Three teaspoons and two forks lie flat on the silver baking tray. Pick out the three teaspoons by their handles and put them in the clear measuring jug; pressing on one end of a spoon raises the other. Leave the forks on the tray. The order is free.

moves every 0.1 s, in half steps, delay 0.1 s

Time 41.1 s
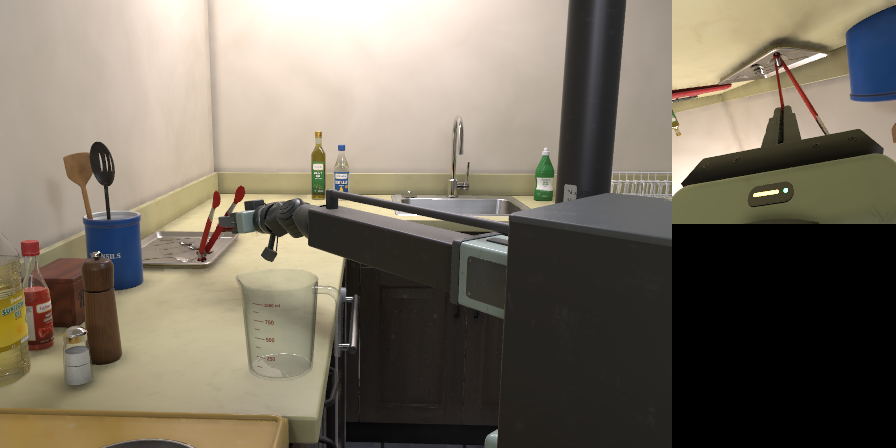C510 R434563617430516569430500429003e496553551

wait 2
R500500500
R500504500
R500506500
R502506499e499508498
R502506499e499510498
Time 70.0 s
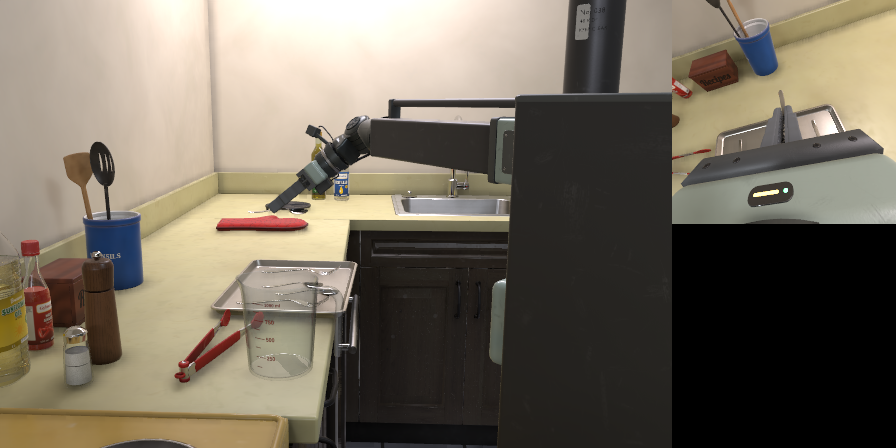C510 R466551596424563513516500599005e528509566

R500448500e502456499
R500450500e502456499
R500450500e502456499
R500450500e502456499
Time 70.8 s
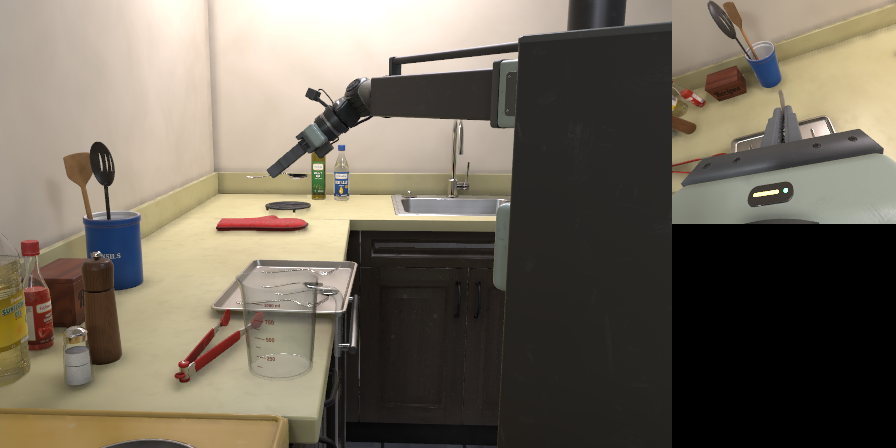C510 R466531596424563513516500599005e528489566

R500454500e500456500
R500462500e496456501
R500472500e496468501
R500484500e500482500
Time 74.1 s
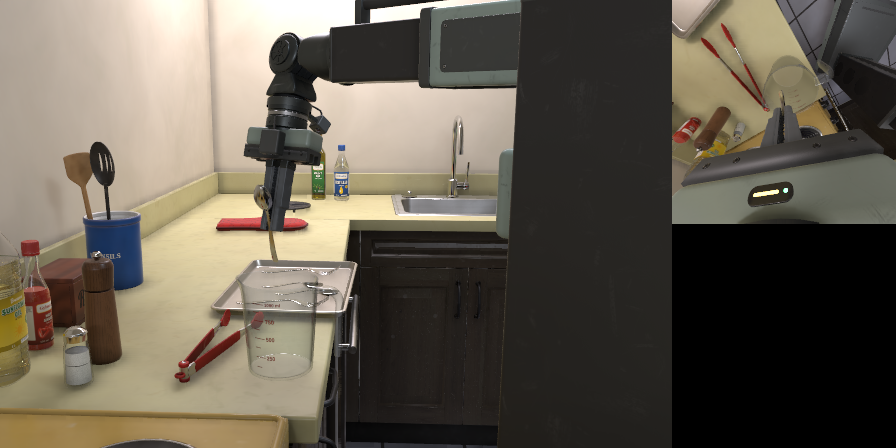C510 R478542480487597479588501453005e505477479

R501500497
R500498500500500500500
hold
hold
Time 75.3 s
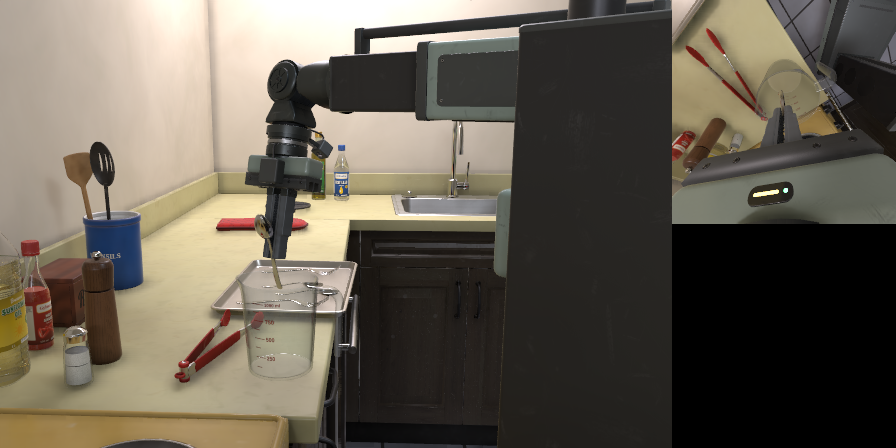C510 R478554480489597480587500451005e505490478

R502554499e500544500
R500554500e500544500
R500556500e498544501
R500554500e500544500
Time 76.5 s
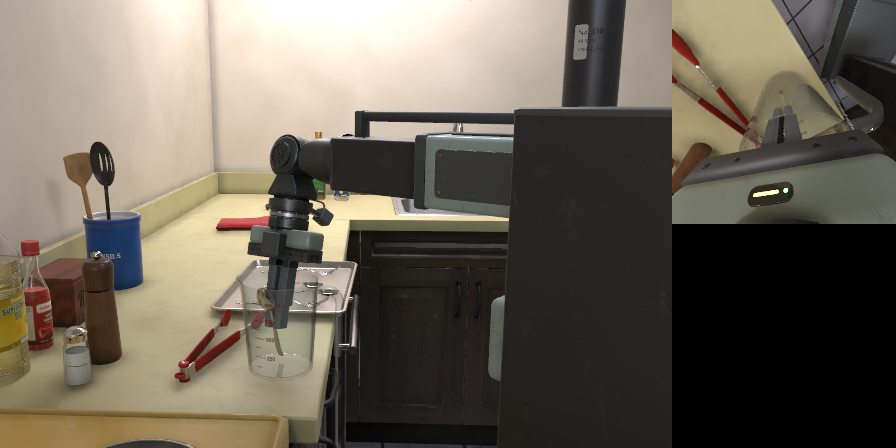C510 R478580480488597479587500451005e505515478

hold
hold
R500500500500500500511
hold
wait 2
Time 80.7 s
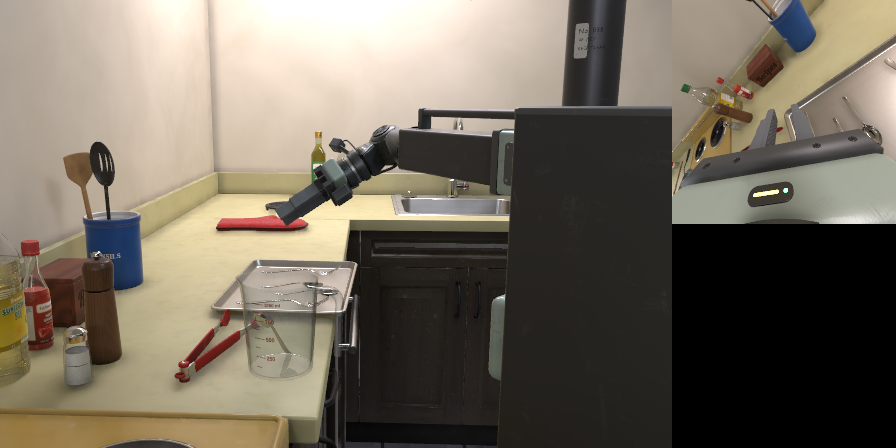C510 R475551564417555492518540590026e542514548

R524500570549492500500
R524500562544492499500
R521500548534494499500
R514500533523496498500
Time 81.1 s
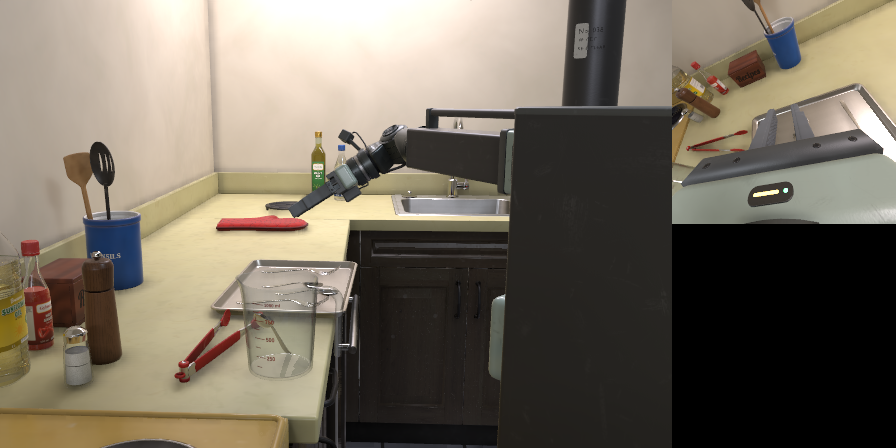C510 R480551578417555505511508599026e546514553

R506500517513498500500
R502500506
hold
hold
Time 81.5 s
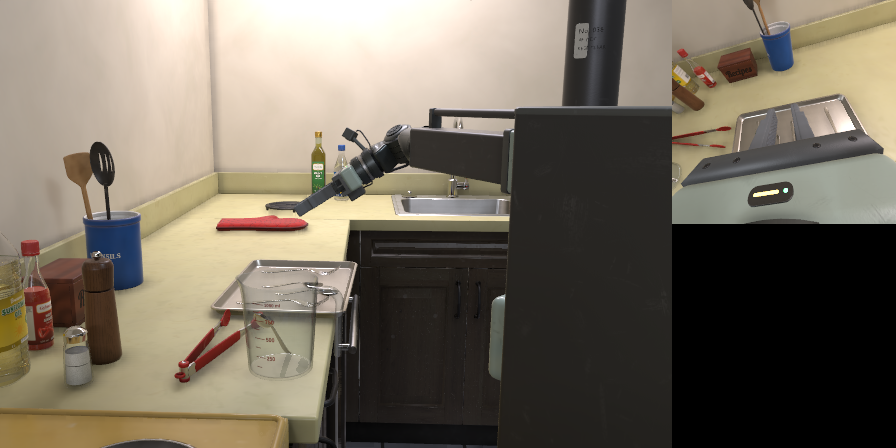C510 R482551582417555508510500600026e547514554

R500504500
R500514500500500500500e499514498
R500526500e499526498
R500538500e499536498
R500550500e497544499
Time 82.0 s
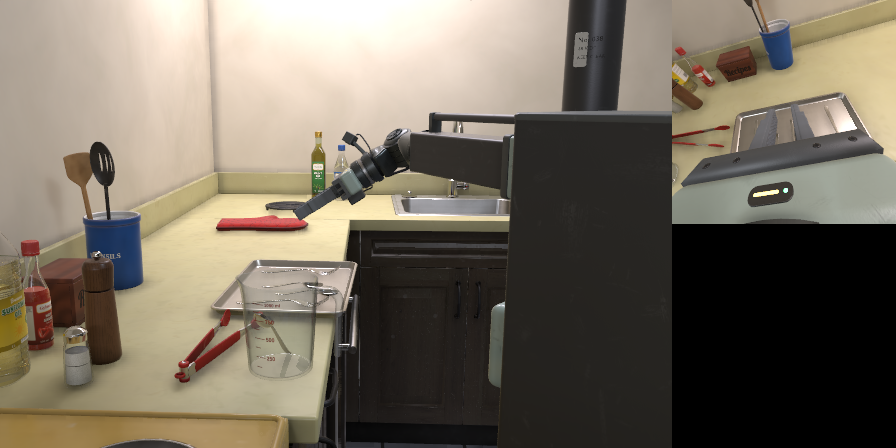C510 R482554582417555508510500600026e547517553

R500556500e496544499
R500554500e497544499
R502552499e497544499
R502552499e499544498
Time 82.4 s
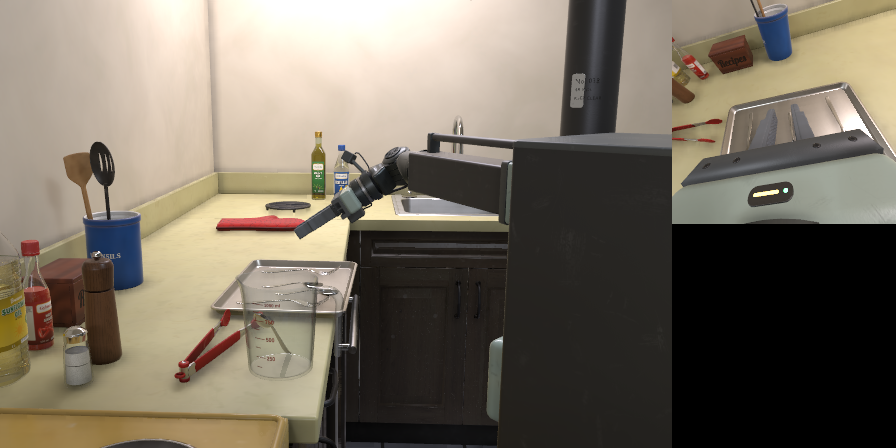C510 R482565582418556508510500600026e546527554

R500550500e497544499
R500550500e497544499
R500550500e499544498
R500548500e500544500
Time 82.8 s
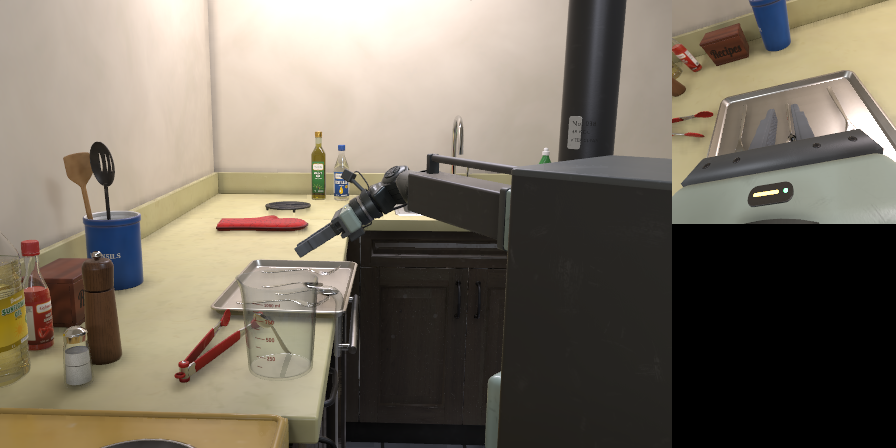C510 R482576582418556508510500600026e546540554

R500546500e502544499
R500538500e504544499
R500526500e504534499
hold
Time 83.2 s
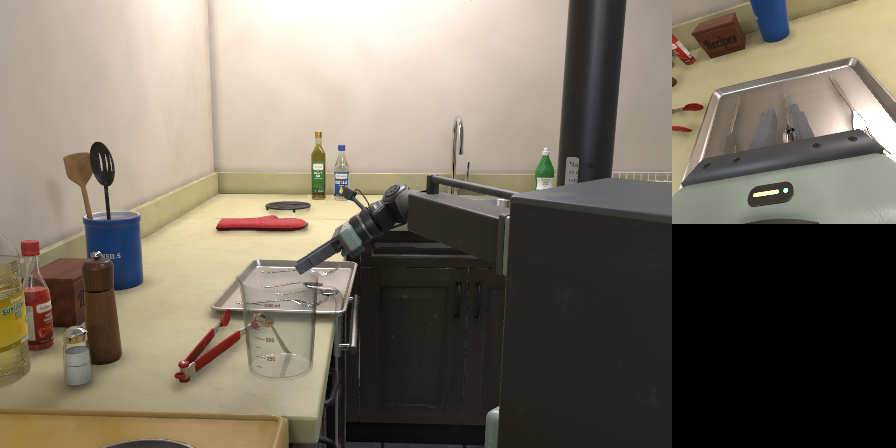C510 R482584582417555508510500600026e547547553

hold
hold
hold
hold
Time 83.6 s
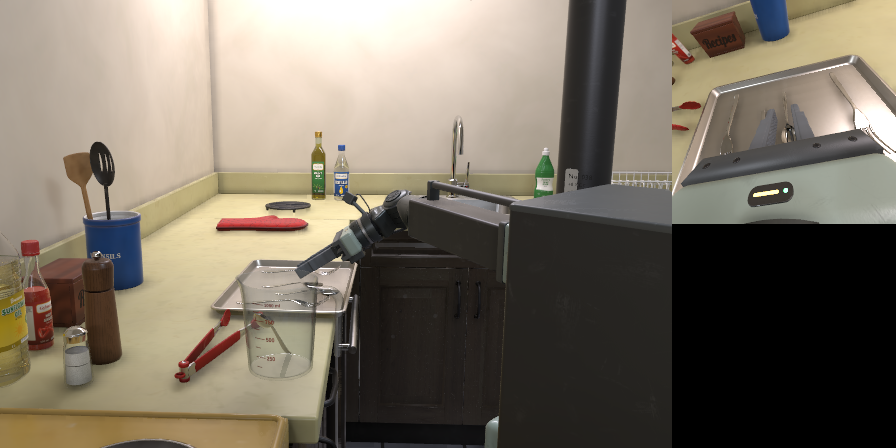C510 R482586582417555508510500600026e547549553

R494504500499500498500
R485508501501502496500
R476512504500502494500
R472514504499502492500
R474520505499500490500
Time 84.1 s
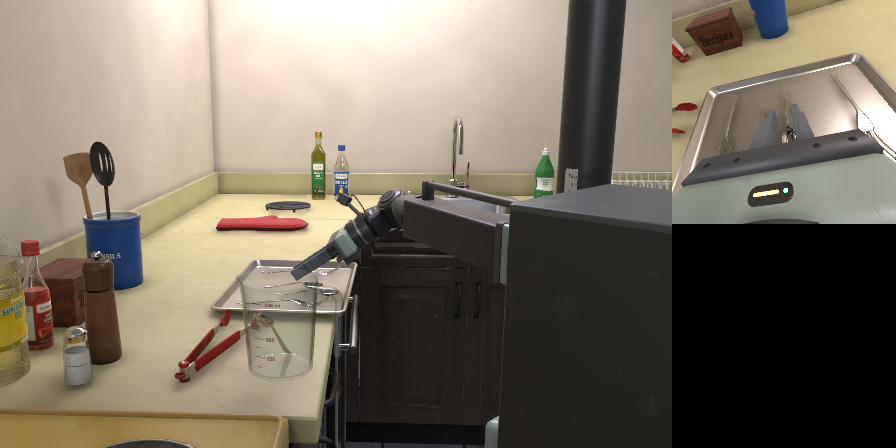C510 R479587582418557509510500599026e543549554

R484522502498500488500
R492518501499500490500
R497512499500500494500
R500506500
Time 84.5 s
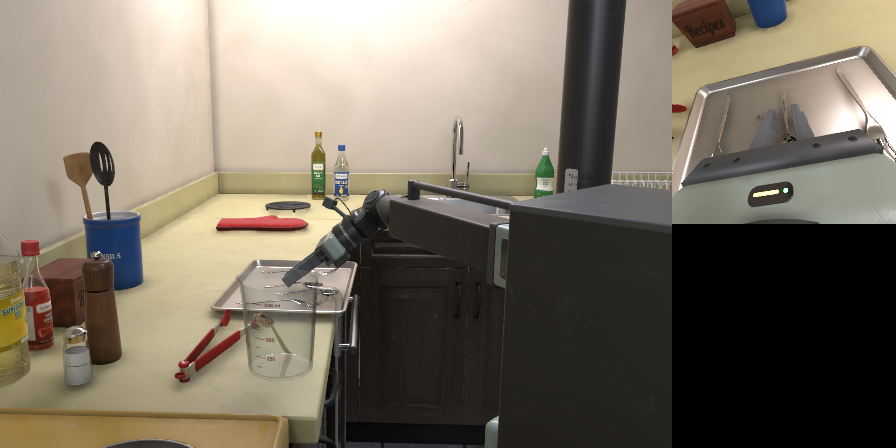C510 R475591582423563508511500599026e537549555

hold
hold
R500500500500500500474
hold
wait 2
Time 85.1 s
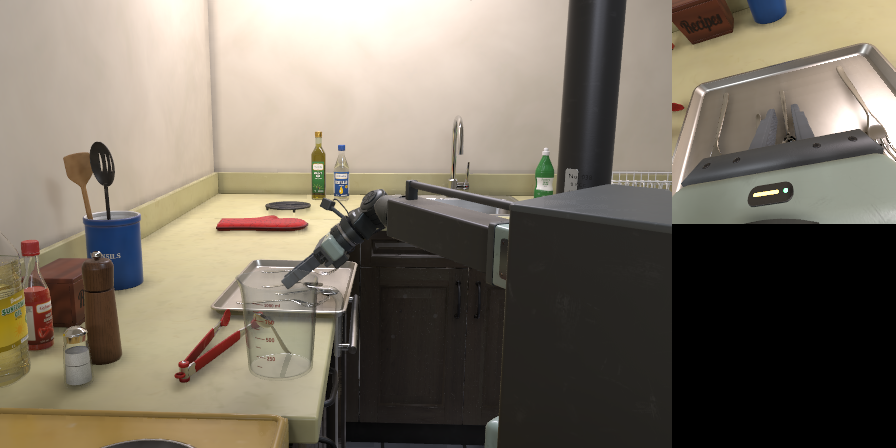C510 R474592582424564508510500599024e536549555

hold
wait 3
R500498500
R500492500e500492500
R503484501e500484500
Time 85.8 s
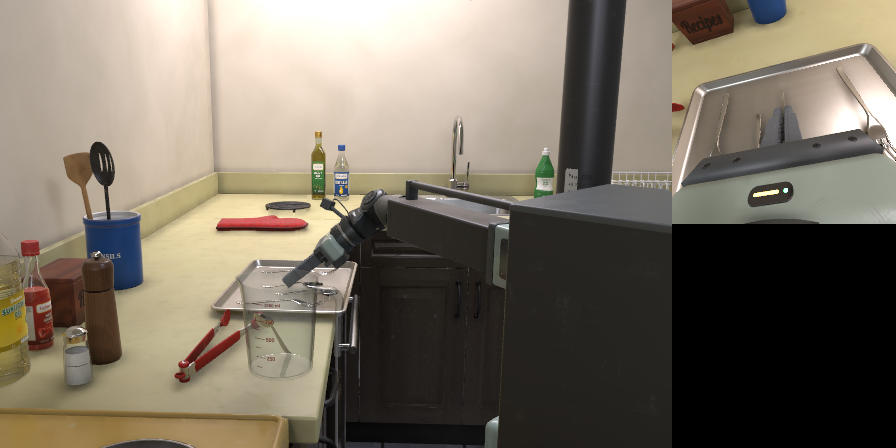C510 R474592582424564508510500599005e536549555

R502474499e500474500
R500466500e499466498
R500458500e499460498
R500450500e502456499
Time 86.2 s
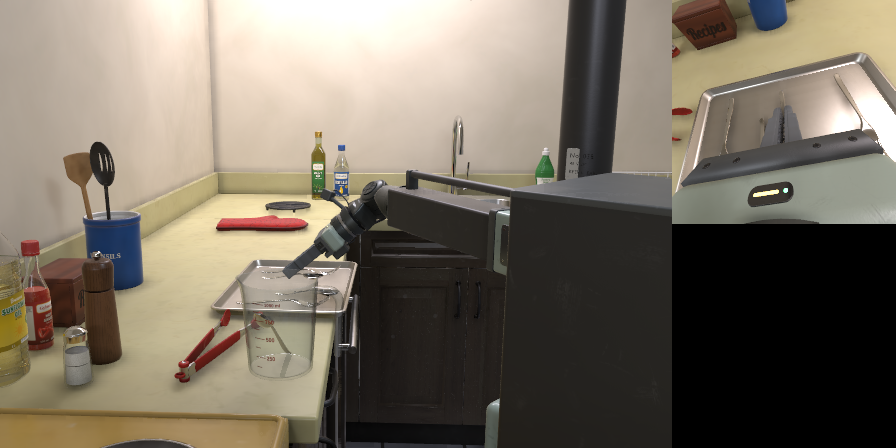C510 R475585582424564508511500599005e536541555

R500444500e506456498
R500444500e506456498
R500446500e504456499
R500448500e501456497
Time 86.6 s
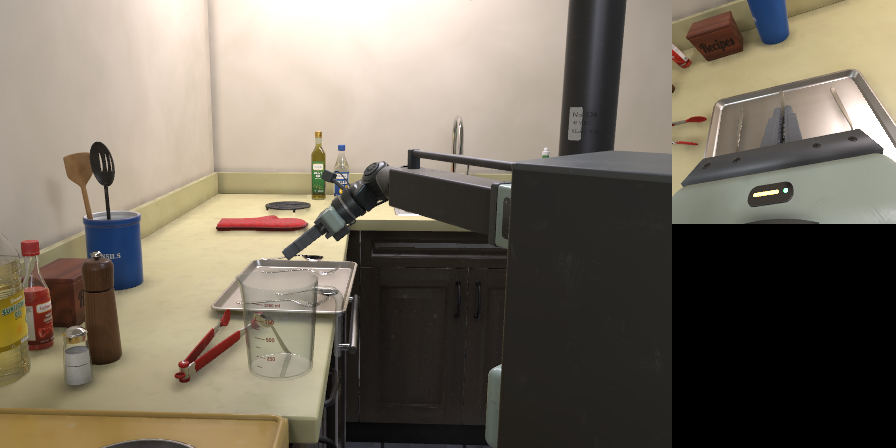C510 R475575582423563508510500599005e537534555

R500450500e501456497
R500450500e499456498
R500450500e499456498
R500450500e501456497
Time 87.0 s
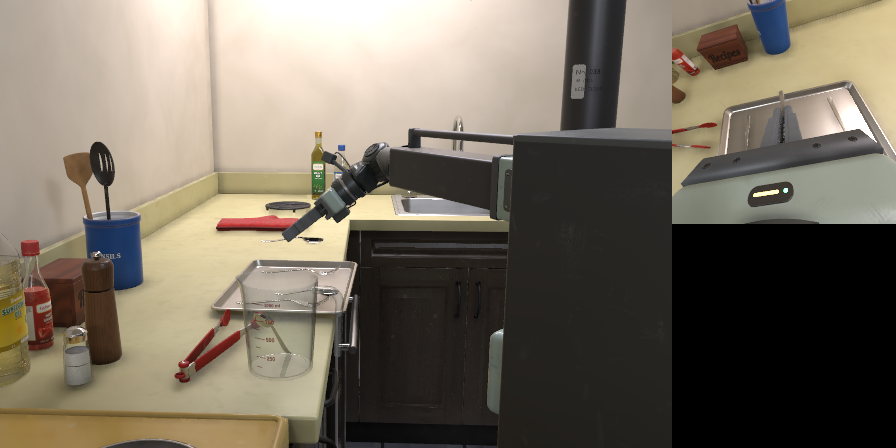C510 R475565582423563508510500599005e537524555

R500450500e501456497
R500450500e501456497
R500450500e501456497
R500450500e501456497
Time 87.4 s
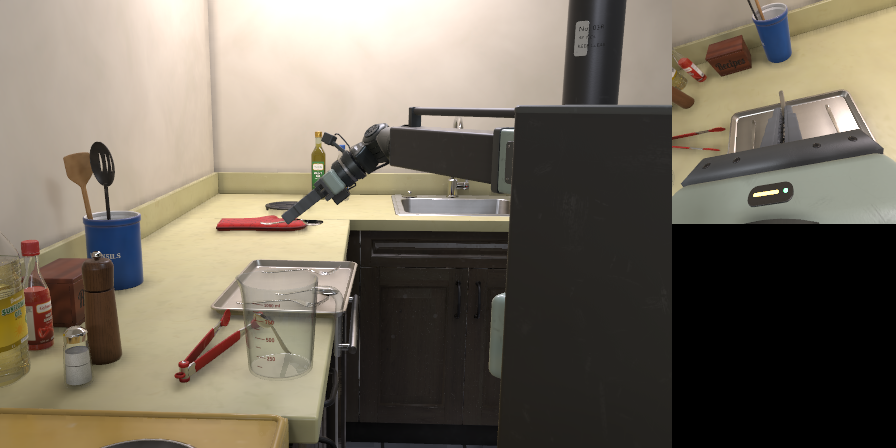C510 R475554582423563508510500599005e537511555

R500450500e501456497
R500448500e501456497
R500448500e501456497
R500452500e501456497
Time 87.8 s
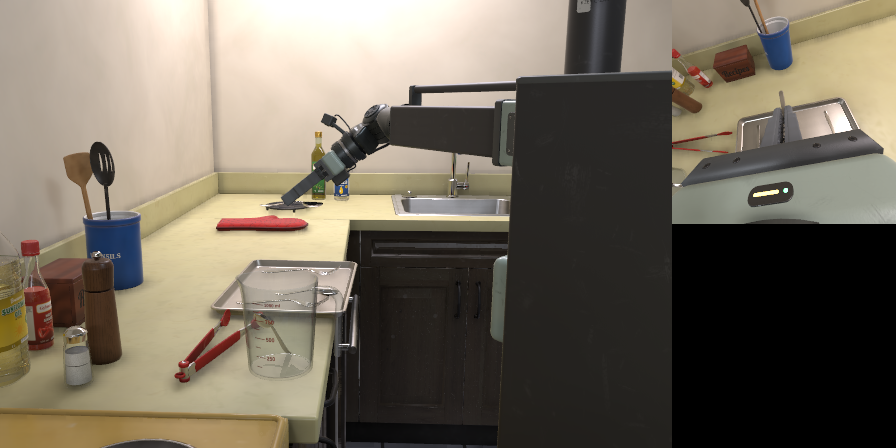C510 R474543582423563508510500599005e537501555

R500452500e501456497
R500450500e501456497
R502448499e503456497
R502450499e501456497
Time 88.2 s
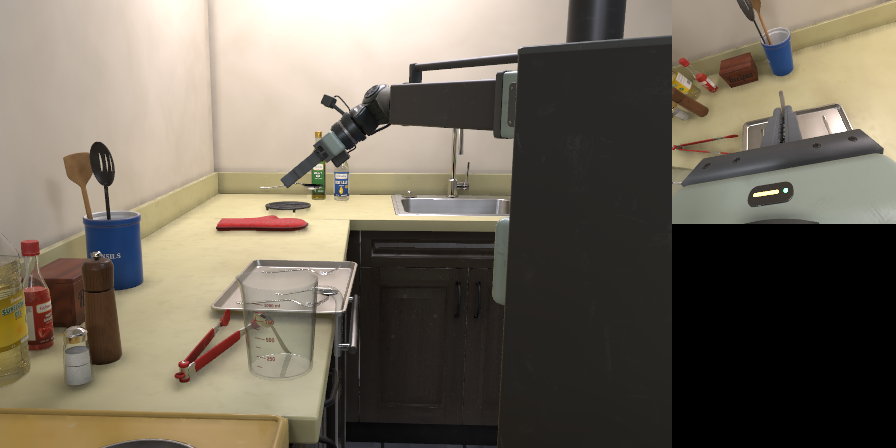C510 R474535582423563508510500599005e537494555

R500450500e499456498
R500452500e499456498
R500456500e497456499
R500462500e496456499
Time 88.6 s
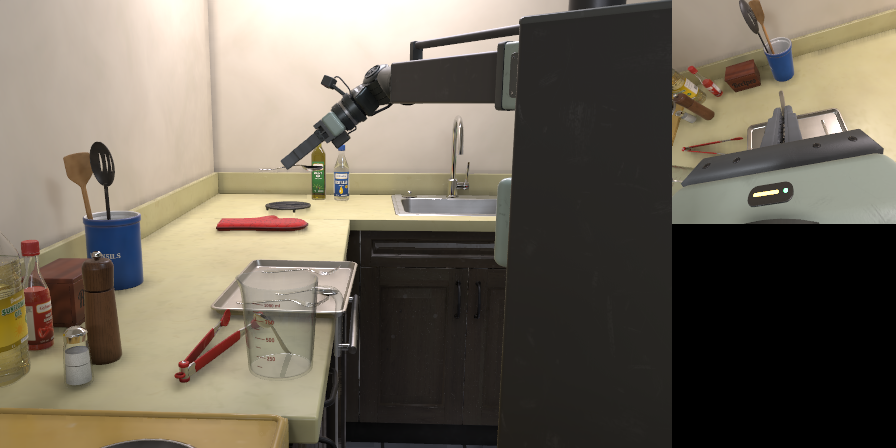C510 R475525582423563508511500599005e537484555

R500472500e496468499
R500484500e499482498
R500494500e499494498
R500498500
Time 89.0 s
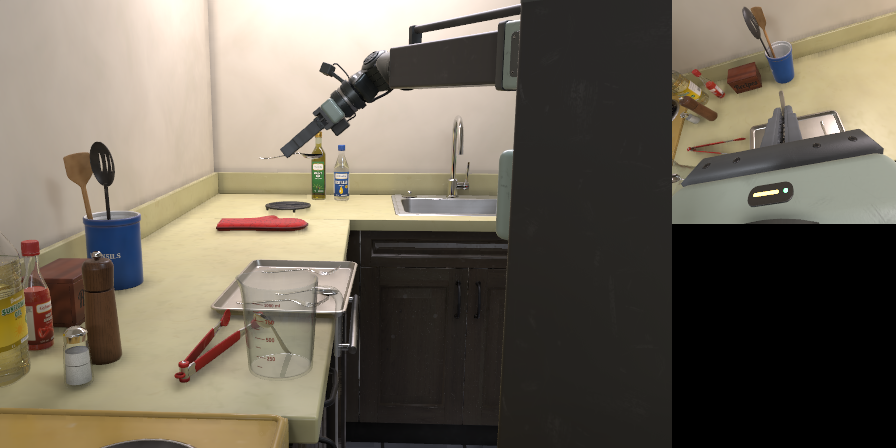C510 R475520582424564508511500599005e536477555

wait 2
R497504484493504498500
R491508463482508496500
R483514432468512492500
R478520408456516490500
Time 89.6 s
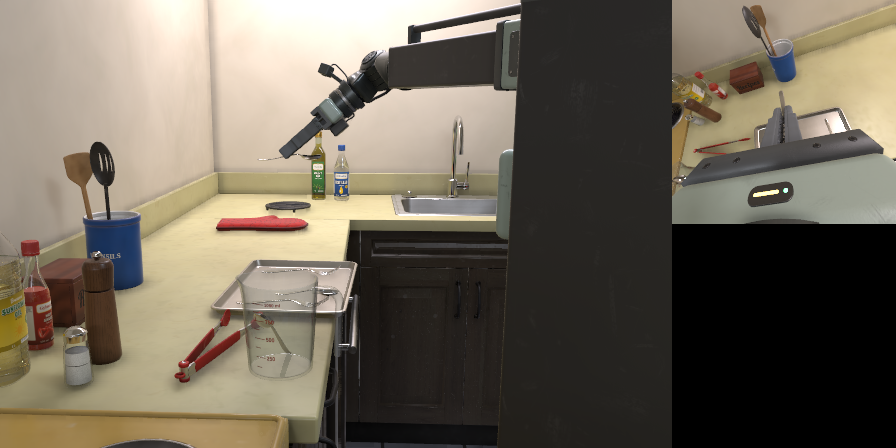C510 R473521577425566505515509598005e534477550

R478524393450522486500
R483524390447524482500
R486524388448526480500
R491524391452528477500
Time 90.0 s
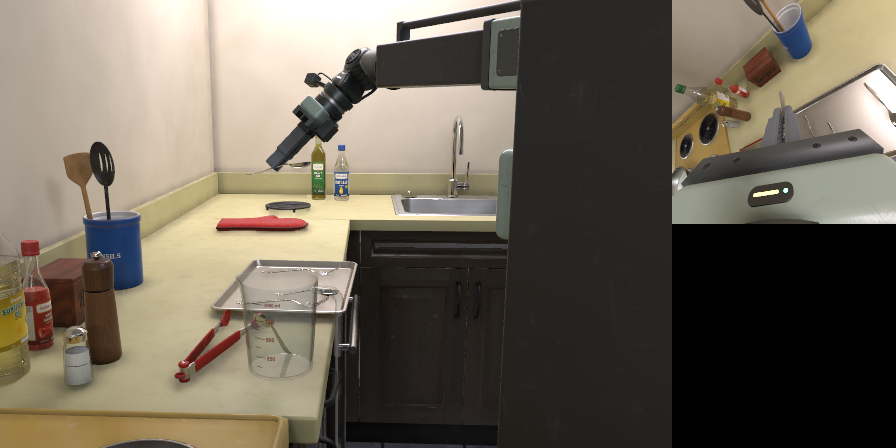C510 R469525557432573494531537588005e528477540

R497524393455530473500
R501522394456530471500
R504522397460532470500
R507520400461536467500
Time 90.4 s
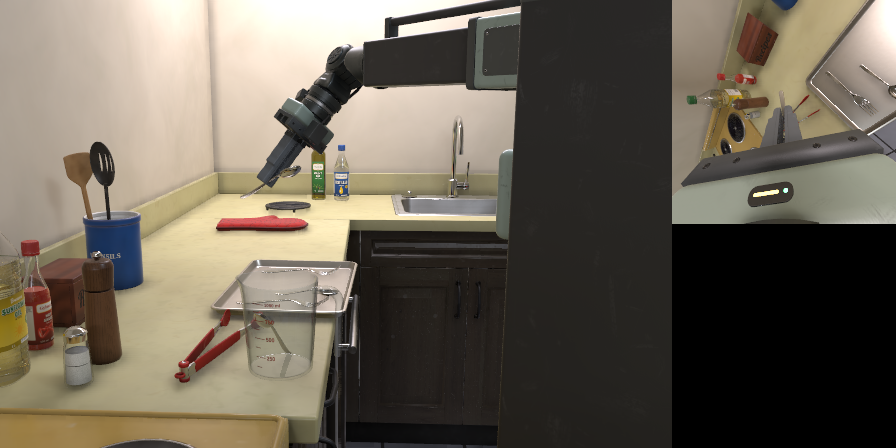C510 R468531533443580482557554561005e521477525

R512520402465538466500
R516520406471540466500
R520518411475540464500
R520516412477542464500
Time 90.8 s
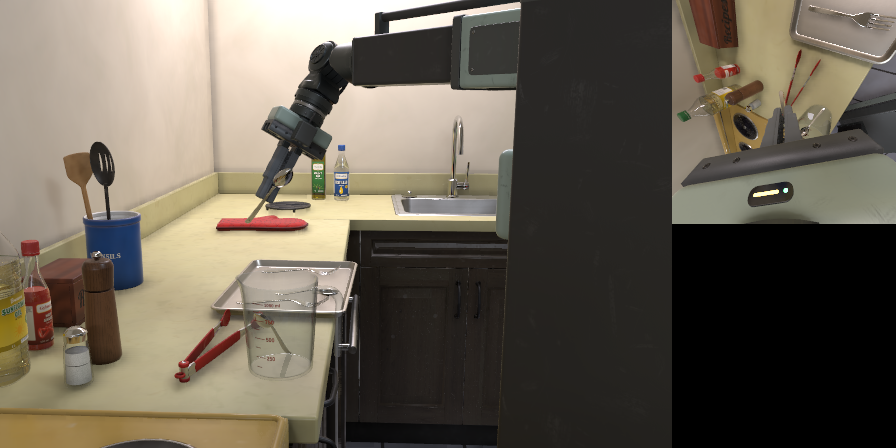C510 R471535512457587475583548527005e515477510

R522516418479544465500
R524516424484546465500
R527516427487548464500
R527514431493548467500
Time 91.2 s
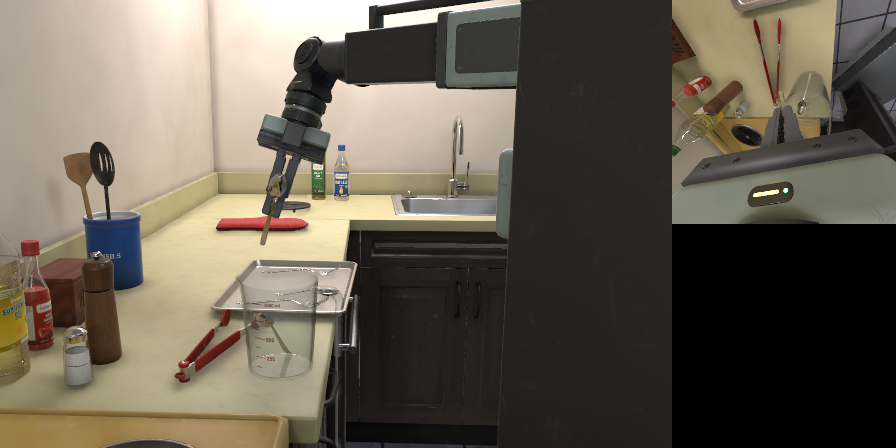C510 R476539494473593474596526491005e511476494

R524512441496546470500
R521508452498540475500
R516504467500528483500
R510502480501518491500
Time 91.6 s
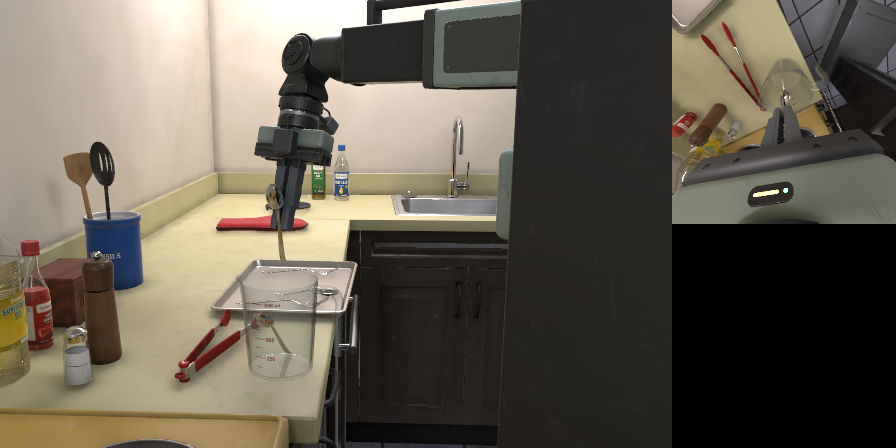C510 R481541481486596478591504458005e510477480

hold
R500502500499502498500
R501500502
R500500500
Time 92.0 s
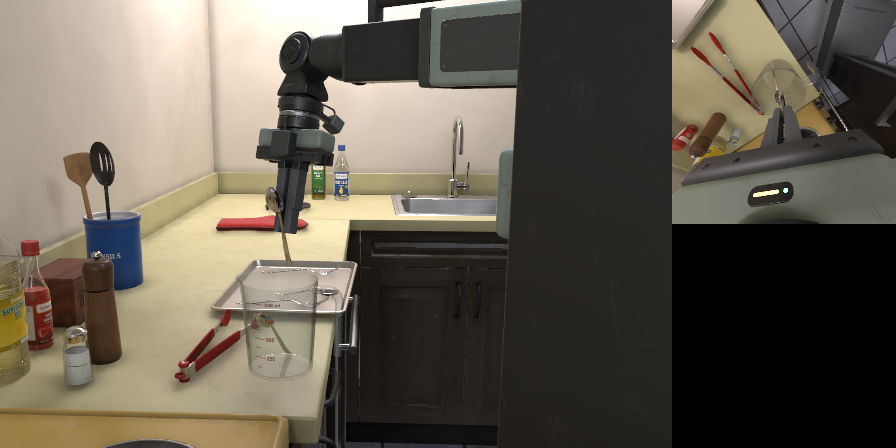C510 R482542479488597479587500451005e509477477

hold
R500506500e502508499
R500518500e503520501
R500534500e502534499
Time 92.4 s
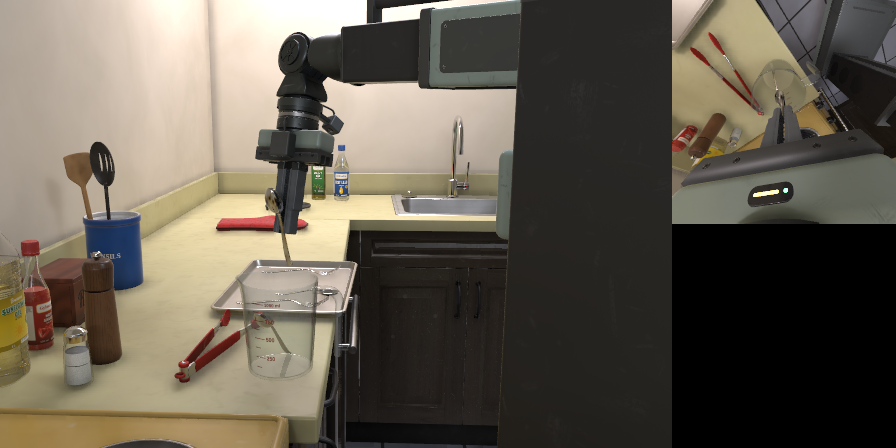C510 R482543478488597479587500451005e509478477

R500546500e501542497
R500554500e501546496
R500556500e501544496
R500556500e501544496
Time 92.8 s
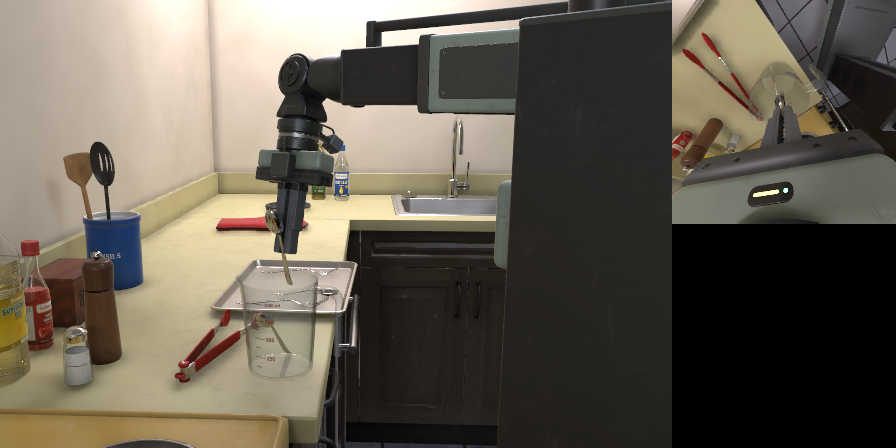C510 R482552478489597480587500451005e509488476

R501554502e502544499
R503554501e502544499
R502556499e502544499
R500554500e501544497
